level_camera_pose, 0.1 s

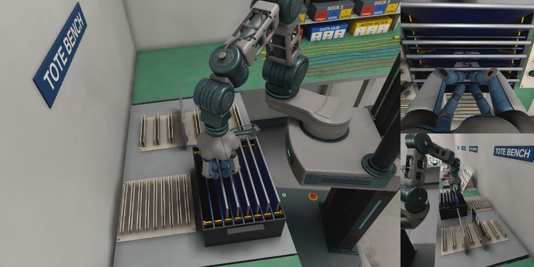R 13 633 486, 3 100 -1, -62 1 -79, 18, tips 0 -18 156, 18 0 157, 0 19 157, -19 0 157. Base. Camera 795, -5 70 71, 100 7 0
R503658372503600499438501421018t500500500i500500500m500500500r500500500 B500500500

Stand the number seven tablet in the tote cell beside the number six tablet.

R503657371503600499438501421018i501500500
